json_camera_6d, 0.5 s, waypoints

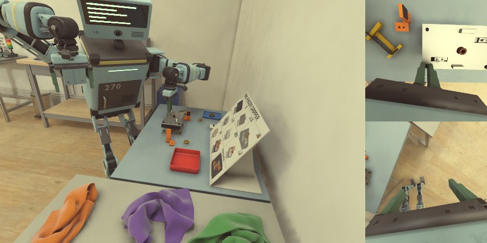R -423 -137 744, -6 89 44, -80 22 -56, 110. L -78 -77 1124, -6 90 44, -33 40 -86, 8. Base. Camera 531, 7 -89 -45
{"right": {"position": [-0.423, -0.137, 0.744], "rotation": [0.598, 0.391, -0.700, -0.799, 0.220, -0.560], "gripper": 0.110}, "left": {"position": [-0.078, -0.077, 1.124], "rotation": [0.943, 0.197, -0.268, -0.327, 0.399, -0.857], "gripper": 0.008}, "base": [0.000, 0.000, 0.000]}

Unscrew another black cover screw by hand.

{"right": {"position": [-0.423, -0.137, 0.744], "rotation": [0.598, 0.391, -0.700, -0.799, 0.220, -0.559], "gripper": 0.110}, "left": {"position": [-0.078, -0.075, 1.124], "rotation": [0.985, -0.017, 0.174, 0.163, 0.450, -0.878], "gripper": 0.023}, "base": [0.000, 0.000, 0.000]}
